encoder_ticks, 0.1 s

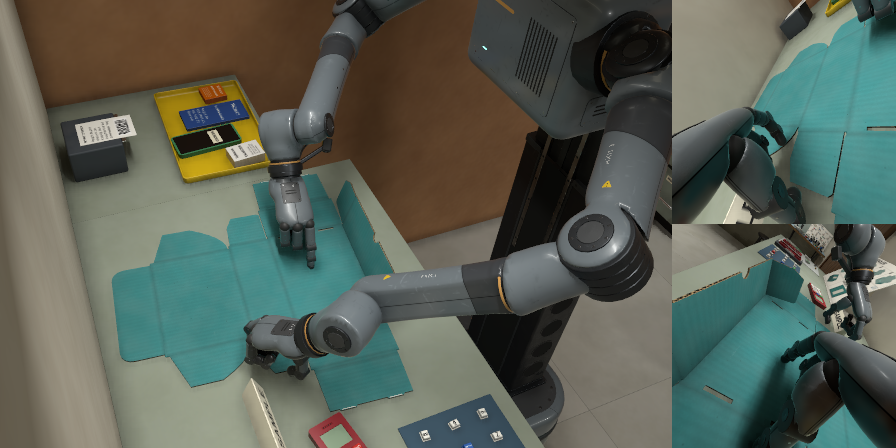R joints 25 46 -53 105 67 -50 -33, 473 -72 15, 1 2 -100, 20 98 2, 68, tips 17 -13 121, 28 100 125, 6 43 75, -13 40 67. L joints 55 55 -90 87 64 -11 5, 619 163 18, 14 -4 -99, -62 77 -12, 36, tips 17 -10 113, 27 -82 114, 6 -44 75, -13 -40 66. Torso joints 779. Base. Camera 837 774 979, -33 -63 -70, -91 42 5
2333,2567,1451,3244,2813,1483,1667,68,17,-13,121,28,100,125,6,43,75,-13,40,67,2673,2678,1029,3037,2780,1924,2105,36,17,-10,113,27,-82,114,6,-44,75,-13,-40,66,779,0,0,2048

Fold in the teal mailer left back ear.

2330,2557,1438,3224,2800,1488,1666,53,19,-8,122,28,90,127,6,43,76,-13,40,68,2689,2654,1005,3004,2817,1939,2081,36,17,-10,113,27,-82,114,6,-44,75,-13,-40,67,778,0,0,2048
